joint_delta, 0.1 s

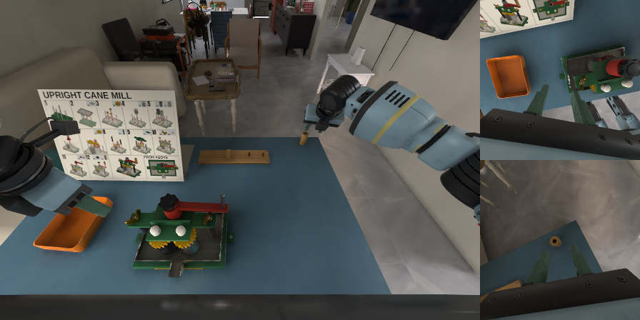R joints 103 35 -77 72 58 -74 52, 705 -278 108, 46 -9 -88, -22 -97 -1, 40. L joints 118 76 -77 141 97 -93 40, 346 292 195, 13 -6 -99, -42 -91 -1, 44. Torso joints 422. Base. Head 0 48. Camera 185 0 508, 67 0 -74, 0 -100 0

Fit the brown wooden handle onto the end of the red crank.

R508449488402494536488500 L495527499511479502597500 B500500500
